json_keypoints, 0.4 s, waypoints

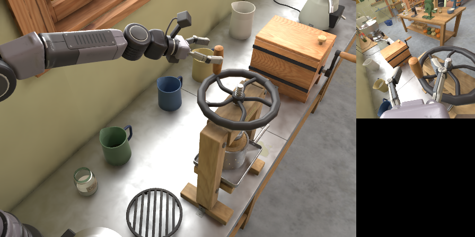R 605 -267 509, 77 -51 -38, -55 -84 0, 64. Camera 46 -582 1005, 52 39 -76, 59 -81 -2
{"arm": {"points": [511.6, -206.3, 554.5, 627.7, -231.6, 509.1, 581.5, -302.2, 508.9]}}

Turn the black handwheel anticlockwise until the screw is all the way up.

{"arm": {"points": [529.5, -216.7, 545.0, 631.9, -263.4, 500.3, 613.3, -291.9, 500.3]}}
